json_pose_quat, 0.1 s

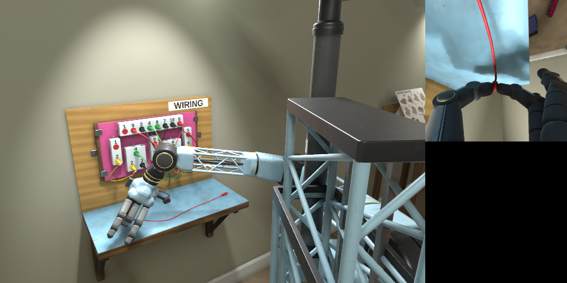R -627 473 785, -56 -8 -83, 15 -99 0, 5, tips 0 -17 157, 30 94 176, 0 11 160, -30 94 176. Base. Camera -307 -419 1342, -1 96 -29, 100 0 -1
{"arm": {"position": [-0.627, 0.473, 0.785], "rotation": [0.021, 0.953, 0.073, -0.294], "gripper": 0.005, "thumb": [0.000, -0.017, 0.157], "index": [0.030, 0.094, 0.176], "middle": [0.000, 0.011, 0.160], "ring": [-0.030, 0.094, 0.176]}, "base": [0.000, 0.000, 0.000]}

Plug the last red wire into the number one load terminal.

{"arm": {"position": [-0.625, 0.477, 0.785], "rotation": [0.020, 0.953, 0.069, -0.294], "gripper": 0.000, "thumb": [0.000, -0.010, 0.153], "middle": [0.000, -0.001, 0.153], "ring": [-0.030, 0.095, 0.176]}, "base": [0.000, 0.000, 0.007]}
